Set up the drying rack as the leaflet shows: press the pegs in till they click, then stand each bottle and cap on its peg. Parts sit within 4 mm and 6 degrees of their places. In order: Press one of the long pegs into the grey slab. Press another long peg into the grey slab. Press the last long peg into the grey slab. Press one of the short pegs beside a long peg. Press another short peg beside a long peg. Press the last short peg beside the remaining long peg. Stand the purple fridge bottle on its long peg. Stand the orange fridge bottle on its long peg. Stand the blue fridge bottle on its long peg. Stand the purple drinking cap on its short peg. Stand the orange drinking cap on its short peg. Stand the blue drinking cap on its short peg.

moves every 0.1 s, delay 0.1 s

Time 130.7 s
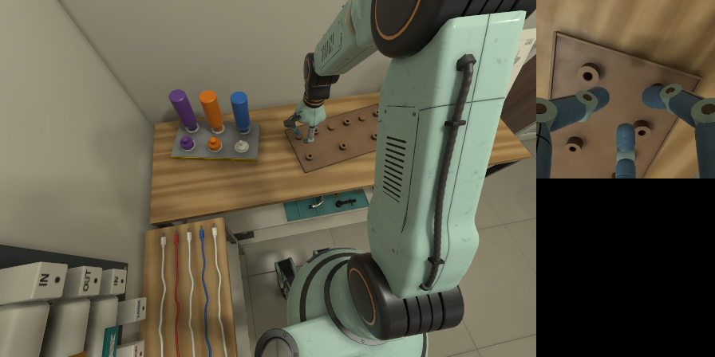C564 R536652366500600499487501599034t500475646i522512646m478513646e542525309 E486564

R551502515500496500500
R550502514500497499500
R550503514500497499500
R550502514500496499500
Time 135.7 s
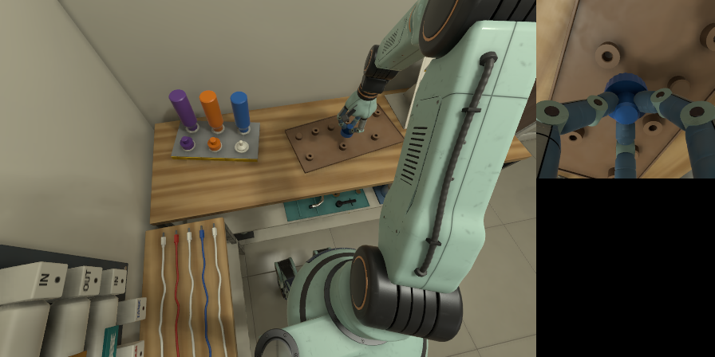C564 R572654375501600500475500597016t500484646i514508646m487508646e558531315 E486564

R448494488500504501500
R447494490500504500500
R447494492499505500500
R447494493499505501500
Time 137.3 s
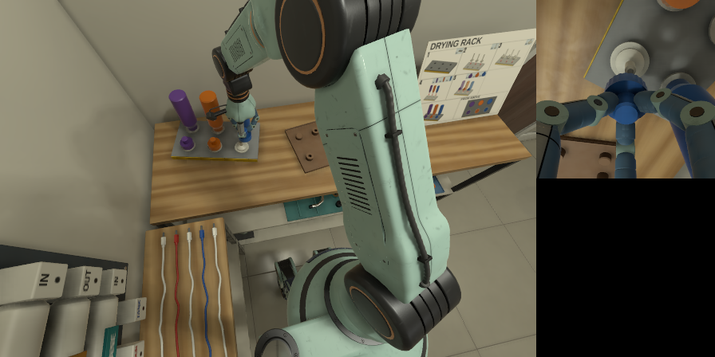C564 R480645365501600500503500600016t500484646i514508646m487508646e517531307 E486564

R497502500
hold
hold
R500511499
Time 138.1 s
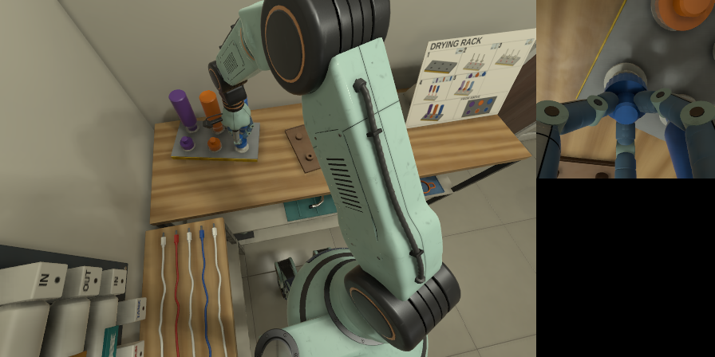C564 R477654364500600500503500600016t500484646i514508646m487508646e514536309 E486564

R500510500
hold
hold
Rt500511495i485491492m514493493
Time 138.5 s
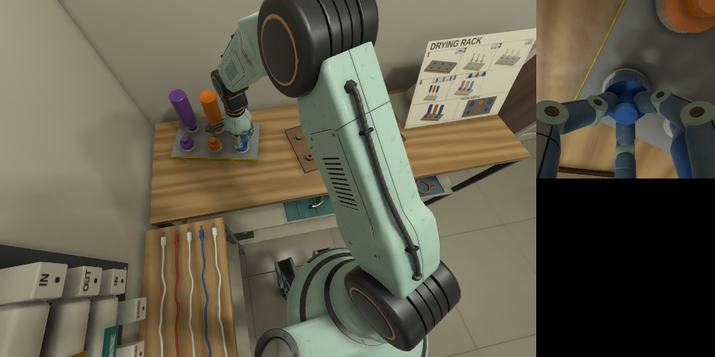C564 R477658364500600500503500600016t500484646i514508646m487508646e513538311 E486564

R500500500t500504499i495497498m505498498
Rt500499500i501500500m499500500
R500499500t500497500i503502500m497501500
R501491500t500495500i504502500m496502500
R503482498t500482500i515509500m484509500
R515477491t500480500i516509500m483510500
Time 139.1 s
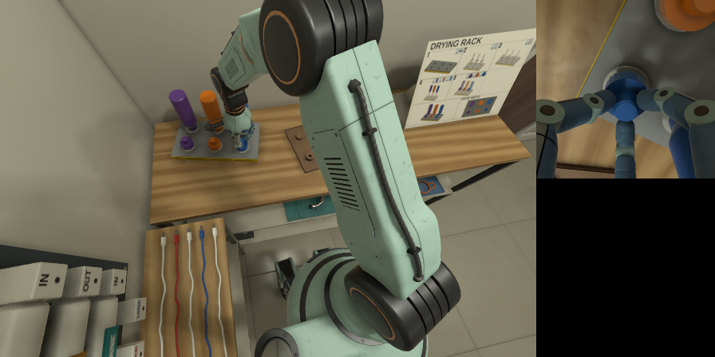C564 R477655364500600500503500600024t500480646i518510646m483509646e514537310 E486564

R528477484t500485500
R538477479
R541479476
R536483479
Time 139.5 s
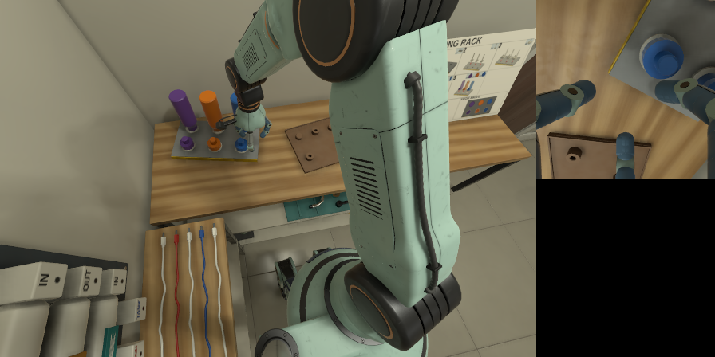C564 R490645356499600500503500600059t500462646i533519646m467519646e522526303 E486564

R528487484
R515493491
R504498498499501499500
R500501500
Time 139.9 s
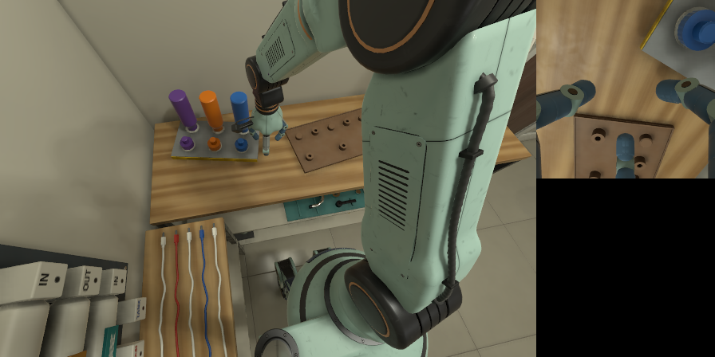C564 R500641350499600500503500600060t500462646i533519646m467519646e529518295 E486564

hold
R500500500
hold
hold
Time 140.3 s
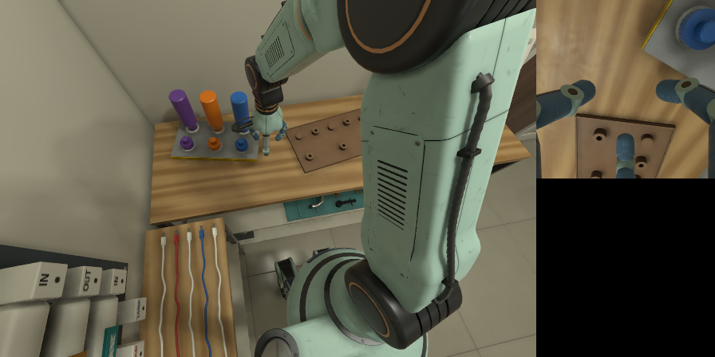C564 R500641350500600499504501600060t500462646i533519646m467519646e529518296 E486564

hold
hold
hold
hold
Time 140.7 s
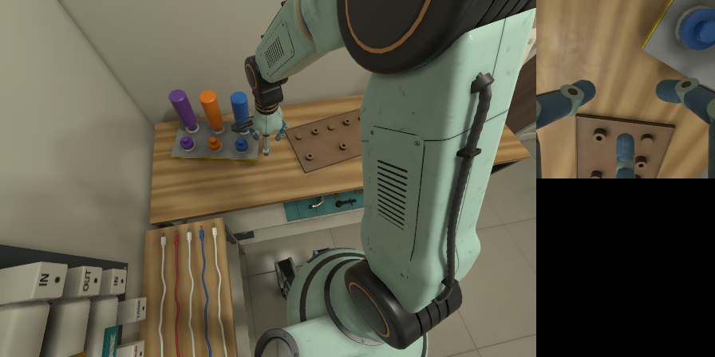C564 R500641350500600499504501600060t500462646i533519646m467519646e529518296 E486564

done
